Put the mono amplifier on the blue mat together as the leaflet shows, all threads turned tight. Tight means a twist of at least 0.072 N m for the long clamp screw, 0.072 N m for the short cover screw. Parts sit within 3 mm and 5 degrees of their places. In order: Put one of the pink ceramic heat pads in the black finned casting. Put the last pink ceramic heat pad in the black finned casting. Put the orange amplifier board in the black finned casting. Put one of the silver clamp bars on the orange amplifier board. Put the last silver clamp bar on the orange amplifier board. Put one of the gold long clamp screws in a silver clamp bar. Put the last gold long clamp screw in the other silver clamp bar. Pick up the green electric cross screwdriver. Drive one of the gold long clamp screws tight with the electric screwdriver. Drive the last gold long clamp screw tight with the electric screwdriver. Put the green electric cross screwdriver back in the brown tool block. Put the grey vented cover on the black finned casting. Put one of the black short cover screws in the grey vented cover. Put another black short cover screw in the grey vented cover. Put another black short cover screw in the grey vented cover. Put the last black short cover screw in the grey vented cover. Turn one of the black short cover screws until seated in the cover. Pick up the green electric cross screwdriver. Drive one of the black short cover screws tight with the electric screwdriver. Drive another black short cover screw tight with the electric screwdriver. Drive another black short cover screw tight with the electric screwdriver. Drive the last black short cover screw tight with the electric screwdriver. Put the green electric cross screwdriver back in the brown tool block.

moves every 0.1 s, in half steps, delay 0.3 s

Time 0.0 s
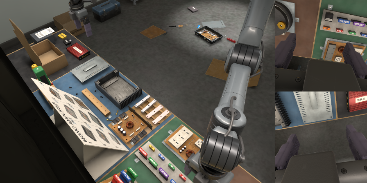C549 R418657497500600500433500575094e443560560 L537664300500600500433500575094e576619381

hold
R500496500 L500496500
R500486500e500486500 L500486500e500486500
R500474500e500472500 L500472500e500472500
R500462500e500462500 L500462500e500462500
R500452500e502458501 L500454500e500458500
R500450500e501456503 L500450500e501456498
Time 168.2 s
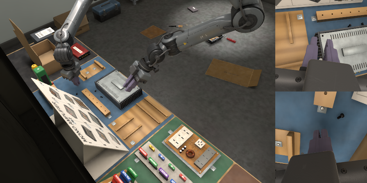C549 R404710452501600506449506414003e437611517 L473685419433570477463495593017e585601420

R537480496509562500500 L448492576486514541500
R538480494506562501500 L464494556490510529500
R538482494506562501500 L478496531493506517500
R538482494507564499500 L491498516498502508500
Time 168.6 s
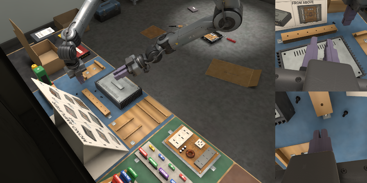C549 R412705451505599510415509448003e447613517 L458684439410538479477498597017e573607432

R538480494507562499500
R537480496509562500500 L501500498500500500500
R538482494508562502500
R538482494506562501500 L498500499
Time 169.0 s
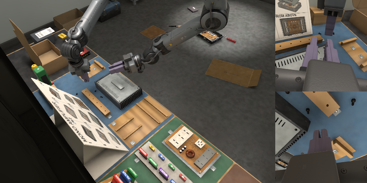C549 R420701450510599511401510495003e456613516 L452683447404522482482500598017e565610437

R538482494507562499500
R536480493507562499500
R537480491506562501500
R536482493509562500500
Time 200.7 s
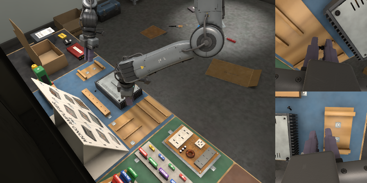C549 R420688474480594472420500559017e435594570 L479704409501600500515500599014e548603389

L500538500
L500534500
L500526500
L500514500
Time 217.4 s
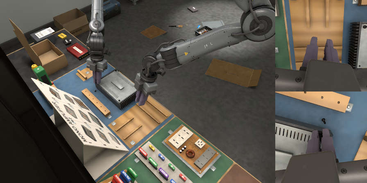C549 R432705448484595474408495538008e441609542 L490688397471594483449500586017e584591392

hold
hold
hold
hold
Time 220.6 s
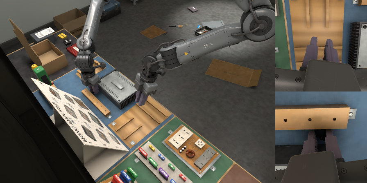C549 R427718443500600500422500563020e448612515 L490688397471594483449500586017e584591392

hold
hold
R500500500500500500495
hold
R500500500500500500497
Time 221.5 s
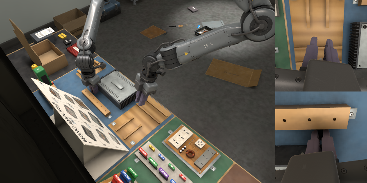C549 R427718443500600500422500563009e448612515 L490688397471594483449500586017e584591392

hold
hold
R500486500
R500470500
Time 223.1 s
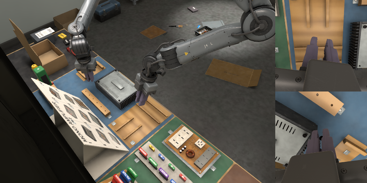C549 R424701450500600499400500501008e444612528 L490688397471594483449500586017e584591392

R495510513500454500500
R496512511500468500500
R496522511500482500500
R496530507
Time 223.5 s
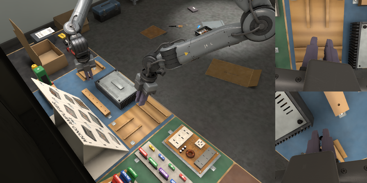C549 R422702453500600500409500457008e436610530 L490688397471594483449500586017e584591392

R497536505
R498536503
R500536500500500500500
R500536500
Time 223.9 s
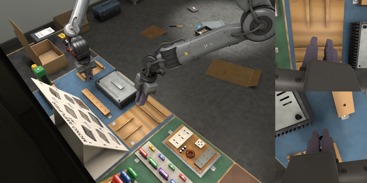C549 R421707456500600500415500447008e431608530 L490688397471594483449500586017e584591392

R501532498
R500526500
R500514500
hold
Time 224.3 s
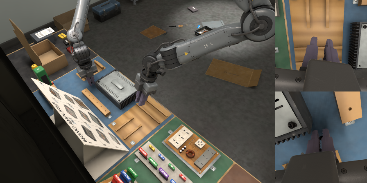C549 R421716456500600500415500447008e431608526 L490688397471594483449500586017e584591392

hold
R500500500500500500509
hold
hold
hold
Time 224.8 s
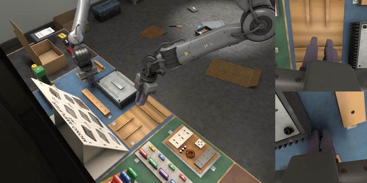C549 R421718456500600500415500447008e431609524 L490688397471594483449500586017e584591392

hold
hold
hold
hold
hold
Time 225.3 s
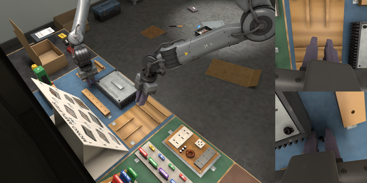C549 R421718456500600500415500447017e431609524 L490688397471594483449500586017e584591392

R500486500
R500470500500502500500
R498464503500514500500
R497466505500530500500
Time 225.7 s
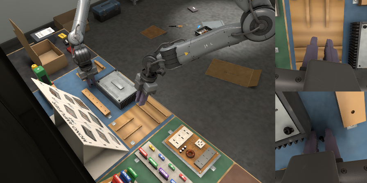C549 R421718456500600500415500447017e431609524 L490688397471594483449500586017e584591392

R498478503500546500500
R499492502500558500500
R499500502500564500500
R499500502500564500500
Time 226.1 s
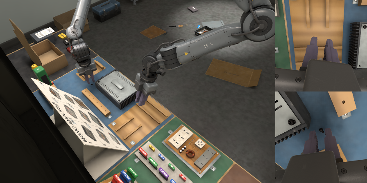C549 R421710456500600500406500467017e434609530 L490688397471594483449500586017e584591392

R499500502500564500500
R499500502500564500500
R498500503500562500500
R498500503500562500500
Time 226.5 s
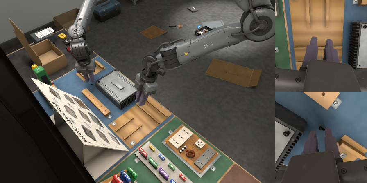C549 R421710457500600500400500509017e441611531 L490688397471594483449500586017e584591392

R499500502500564500500
R499500502502564501500
R499500502502562501500
R499500502499562502500
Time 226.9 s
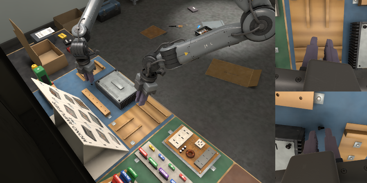C549 R420710457501600500417501555017e449612531 L490688397471594483449500586017e584591392

R498500503499562502500
R498500503500562500500e523502492
R496500503500564500500
R498500503500564500500
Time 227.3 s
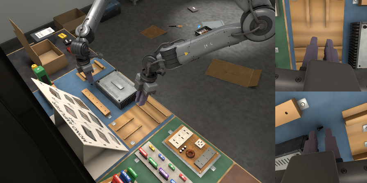C549 R420710458500600500453500588017e457613529 L490688397471594483449500586017e584591392

R501502503500562500500
R498502503502562501500
R496500502502564501500
R499500502500564500500
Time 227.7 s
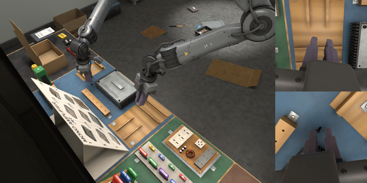C549 R420710459501600500500500600017e463613526 L490688397471594483449500586017e584591392

R499502502500562500500
R498502503500562500500
R498500503500560500500
R499500502502554501500
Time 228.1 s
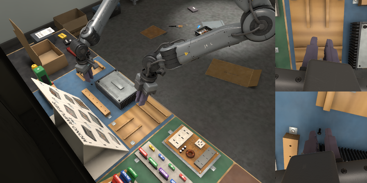C549 R419710459501600500548500588017e469613521 L490688397471594483449500586017e584591392

R499500502502540501500
R497500501499526502500
R499500502500514500500
hold
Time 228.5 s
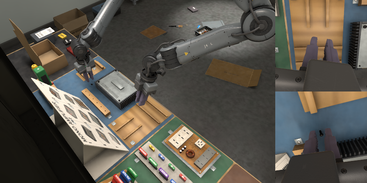C549 R419710460500600500582500558017e474612514 L490688397471594483449500586017e584591392

hold
hold
R498504499500494500500
R497508498499486502500
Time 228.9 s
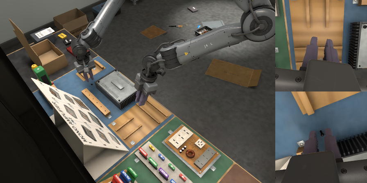C549 R419710460501600500585500552017e475612513 L490688397471594483449500586017e584591392

R496514500499476502500
R495520502500470500500
R494520499500472500500e476504510
R496518500500480500500
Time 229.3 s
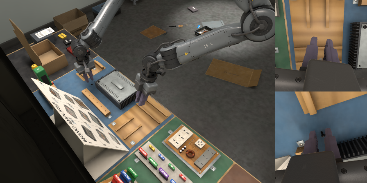C549 R418712460500600500581500558017e474612513 L490688397471594483449500586017e584591392

R499520502500490500500
R500520500
R501512498
hold
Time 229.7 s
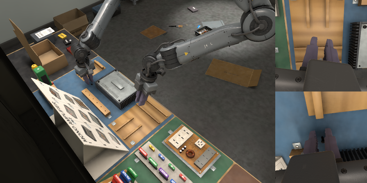C549 R417716460500600500569500572017e470612515 L490688397471594483449500586017e584591392

R500500500500500500493
hold
R500500500500500500493
R500500500500500500494
R500500500500500500496
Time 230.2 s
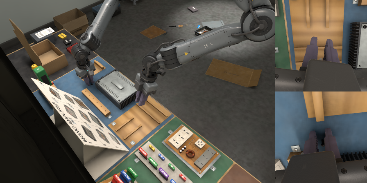C549 R417718460500600500569500572017e469613514 L490688397471594483449500586017e584591392

R500500500500500500497
hold
hold
R500488500500500500497 L498492503499502502500
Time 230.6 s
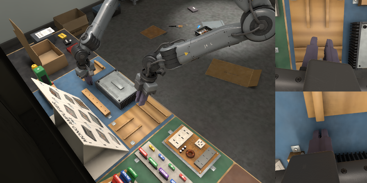C549 R417718460500600500569500572003e469613514 L490688397471594483449500586017e584591392

R500472500 L490484513498502508500
R505450498500498500500 L470488536494506519500
R513432493499492497500 L451496562489512533500
R528436486499472493500 L438500582484514544500
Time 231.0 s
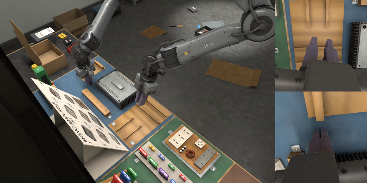C549 R417717460500600500569500572003e469613514 L490687397470594483450500586017e584591392

R543452476497454489500 L432498588481516549500
R552460472496444486500 L431496590479516550500
R556462470496442486500 L430494591480516551500
R556464470496442486500 L429492593480516551500e450542568
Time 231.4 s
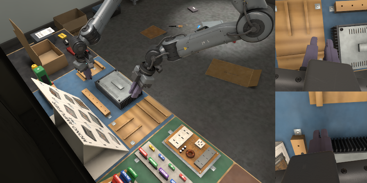C549 R422703457503600499557499582003e473612521 L478686412444580479458495591017e581598401

R555464471496444486500 L433492591480516551500
R552464472496448486500 L438492585483516546500
R547468474496452486500 L450492577486514541500
R534478480499464490500 L464494556489510528500
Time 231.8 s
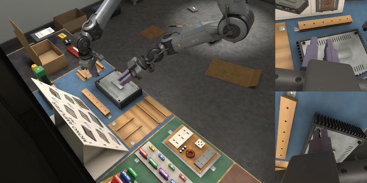C549 R433696451512599500522498598003e473612523 L465685429419554477470496595017e574605413

R520486488498478495500 L479496534493506517500
R510494494499490497500 L489498515
L498500503
L501502498500500500500
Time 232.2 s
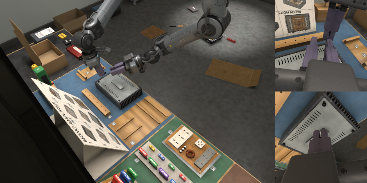C549 R443689446520598504486499599003e474612521 L454683445405526481481500598017e561611427

R500500500
hold
L498500499
L489504499502500501500
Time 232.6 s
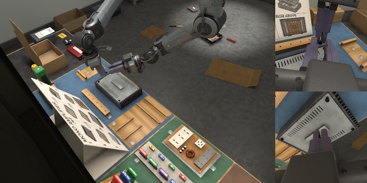C549 R444688446521598504482500598003e474612520 L452683447404522482482500598017e559611429

L481506496
L477506496
L479504497
L488502498
